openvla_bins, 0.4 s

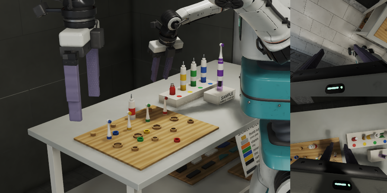R 58 -79 1928, -14 78 61, 87 -20 46, 44. L -127 12 1027, 2 93 36, 17 -36 92, 128. Base. Camera 769, -2 -93 -36

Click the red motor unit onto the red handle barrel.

73 139 83 118 130 123 88 128 128 128 128 128 128 255 128 128 128
